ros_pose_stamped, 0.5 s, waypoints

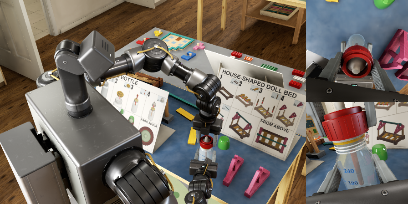R 564 18 74, 75 66 -5, 66 -75 0, 59. L 560 13 149, 1 0 -100, 53 -85 0, 57. Base. Camera -191 -753 1197, 43 66 -61, 81 -58 -6
right_pose: {position: {x: 0.5636, y: 0.0176, z: 0.0738}, orientation: {x: -0.678, y: -0.255, z: -0.646, w: 0.241}}
right_gripper: {position: 0.0589}
left_pose: {position: {x: 0.5603, y: 0.0130, z: 0.1490}, orientation: {x: -0.962, y: -0.273, z: -0.004, w: 0.001}}
left_gripper: {position: 0.0568}
base: {forward: 0.0000, left: 0.0000, turn_left: 0.000}

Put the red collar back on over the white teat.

right_pose: {position: {x: 0.5637, y: 0.0175, z: 0.0696}, orientation: {x: -0.684, y: -0.258, z: -0.639, w: 0.239}}
right_gripper: {position: 0.0448}
left_pose: {position: {x: 0.5601, y: 0.0132, z: 0.1413}, orientation: {x: -0.996, y: -0.088, z: -0.005, w: -0.002}}
left_gripper: {position: 0.0448}
base: {forward: 0.0000, left: 0.0000, turn_left: 0.001}
